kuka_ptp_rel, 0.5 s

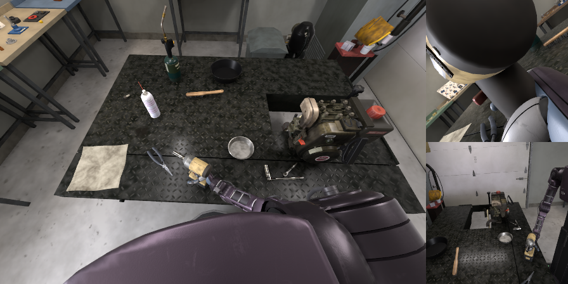R joints 4 12 -52 49 14 48 84, 368 41 111, 21 98 -6, 97 -20 11, 35, tips 13 -7 102, 17 60 102, 4 22 62, -8 22 63, -15 27 69. Torso joints 930. Base. Head -12 60. Camera 116 -16 808, 48 -10 -87, -21 -98 0

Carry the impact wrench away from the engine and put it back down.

PTP_REL {A1 0.09, A2 -0.29, A3 0.10, A4 -0.49, A5 0.05, A6 0.29, A7 -0.07}
GRIP(55.7)
SET_thumb({thumb_x -2.5, thumb_y -13.1, thumb_z -3.5})
SET_index({index_x 0.0, index_y 12.2, index_z 3.0})
SET_middle({middle_x 0.2, middle_y 7.3, middle_z 23.9})
SET_ring({ring_x -0.4, ring_y 7.7, ring_z 24.4})
SET_little({little_x -9.3, little_y 10.6, little_z 16.6})
